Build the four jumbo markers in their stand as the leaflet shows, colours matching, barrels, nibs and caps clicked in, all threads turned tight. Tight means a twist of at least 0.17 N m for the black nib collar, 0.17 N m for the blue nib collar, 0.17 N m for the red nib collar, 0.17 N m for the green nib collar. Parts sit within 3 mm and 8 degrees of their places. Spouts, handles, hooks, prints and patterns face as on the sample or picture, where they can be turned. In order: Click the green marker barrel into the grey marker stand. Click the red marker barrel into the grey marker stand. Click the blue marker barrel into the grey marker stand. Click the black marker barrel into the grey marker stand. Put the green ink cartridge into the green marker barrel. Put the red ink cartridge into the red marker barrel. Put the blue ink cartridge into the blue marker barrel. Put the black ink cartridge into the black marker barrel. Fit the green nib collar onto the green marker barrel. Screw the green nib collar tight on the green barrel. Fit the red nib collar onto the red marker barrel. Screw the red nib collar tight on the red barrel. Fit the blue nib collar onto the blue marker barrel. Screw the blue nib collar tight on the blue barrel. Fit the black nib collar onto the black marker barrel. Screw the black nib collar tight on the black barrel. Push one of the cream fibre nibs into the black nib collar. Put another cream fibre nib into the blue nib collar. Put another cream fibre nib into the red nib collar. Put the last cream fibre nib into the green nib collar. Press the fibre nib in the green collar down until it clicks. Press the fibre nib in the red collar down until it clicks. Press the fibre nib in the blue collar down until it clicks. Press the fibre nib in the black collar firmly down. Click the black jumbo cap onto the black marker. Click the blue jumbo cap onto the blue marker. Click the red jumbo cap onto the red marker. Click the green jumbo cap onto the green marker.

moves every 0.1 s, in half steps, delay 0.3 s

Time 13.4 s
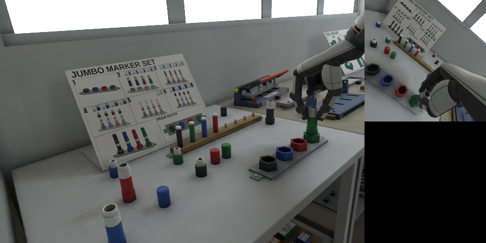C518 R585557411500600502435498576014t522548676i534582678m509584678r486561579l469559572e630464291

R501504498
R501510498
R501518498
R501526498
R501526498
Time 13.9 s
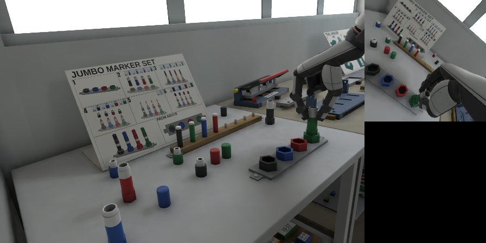C518 R585557411500600502435498576014t522548676i534582678m509584677r486561579l469559572e630465290

R502528497
R502536497t503533487i496485494m499483493
R502540497
R504538498
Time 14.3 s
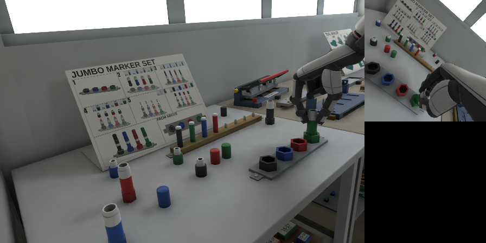C518 R585560411500600503435498576013t522548676i534582678m509584677r486561579l469559572e629464291

R504540498
hold
hold
R502526497
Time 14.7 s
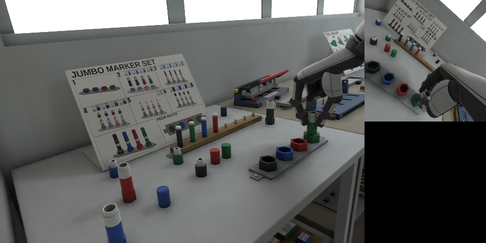C518 R584561411499600504436497576013t522548676i533581677m509583677r486561579l469559572e629464292

R501514498
R501506498
R502500501
R502498501
hold
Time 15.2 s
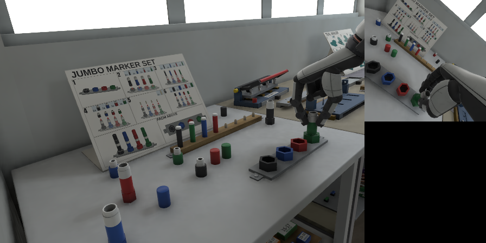C518 R584561411500600503435497576013t522548676i533582677m509584677r486561579l469559572e629464291

hold
Rt501518494i498492497m499491496
Rt500501500i500499500m500499500
Rt500499500i500501500m500501500
Rt500499500i500501500m500502500
Rt500499500i500502500m500502500
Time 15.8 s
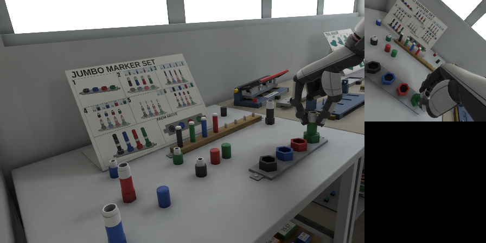C518 R584561411500600502435498576015t522546676i534583678m509584678r486561579l469559572e629464291

Rt500498500i500503500m500502500
Rt500493500i500509500m501508500r500498505l501498504
Rt500494500i499510500m500508500l500498504
Rt500497500i500506500m500505500r500498509l501497508
Rm500501500r500498507l500499505
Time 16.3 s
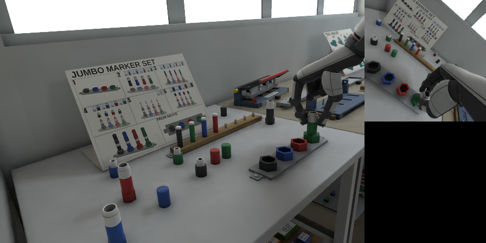C518 R585561411500600502435498576022t522543676i534586678m509588678r486561579l469559572e629464292

Rr500500505l500500504
Rr500500503l501500502
Rr500500503l501500502
Rl501500502
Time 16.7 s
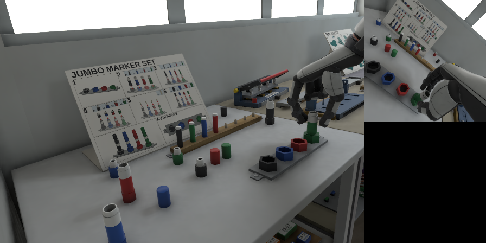C518 R585561411500600502435499576034t522539676i534594678m509594678r486558590l469556580e629464292

Rr500499502l500500502
R501500498l500499502
R501498498t499496500i500504500m500503500
R500488500m500504500
R500474500t500497500l501500500
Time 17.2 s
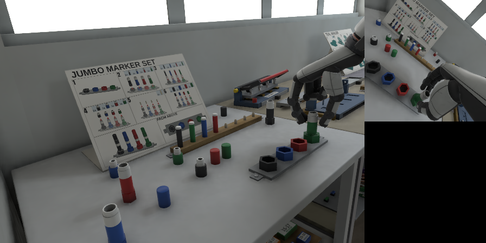C518 R585561411500600502435499576034t522539676i534594678m509594678r486557594l469556584e629464292

R500454500
R494440498
R465446486
R432462471
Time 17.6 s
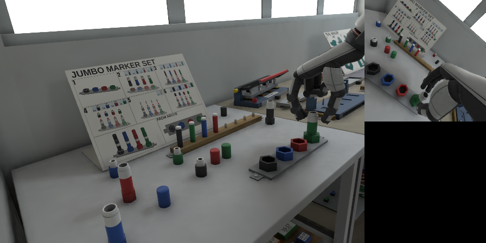C518 R584557410500600502435498576041t521535676i534598678m509598678r486557594l470555585e630465291

R406478459
R394488455
R388496453
R391500452
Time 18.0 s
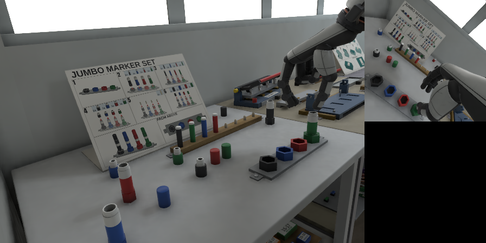C518 R571546405501600502436499577041t521535676i534598678m509598678r486557594l470555584e634466287

R387502450
R388502453
R389502454498500503500
R389502451
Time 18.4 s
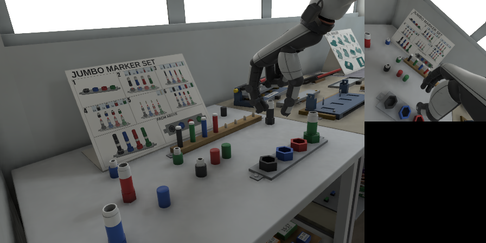C518 R546546395501600502436499577041t521535676i534598678m509598678r486557594l470555584e638465294

R391502452
R391502452
R391502452
R391502452
